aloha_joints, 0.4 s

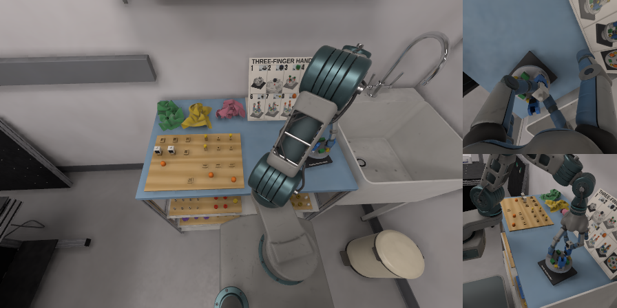R joints -12 52 20 98 3 61 39, 524 -226 152, 0 -3 -100, 16 -99 3, 19, tips 0 -18 156, 97 0 156, 0 20 156, -98 0 156. Torso joints 591. Base. Head -2 57. Camera 10 161 730, 55 -2 -83, -3 -100 0
[-0.218, 0.908, 0.352, 1.709, 0.049, 1.057, 0.676, 0.12, 0.000, -0.018, 0.156, 0.097, 0.000, 0.156, 0.000, 0.020, 0.156, -0.098, 0.000, 0.156, 0.591, 0.000, 0.000, 0.000, -0.033, 0.987]

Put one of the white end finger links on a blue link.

[-0.218, 0.908, 0.352, 1.709, 0.049, 1.056, 0.676, 0.04, 0.000, -0.019, 0.156, 0.098, 0.000, 0.156, 0.000, 0.021, 0.156, -0.098, 0.000, 0.156, 0.591, 0.000, 0.000, 0.000, -0.036, 0.985]
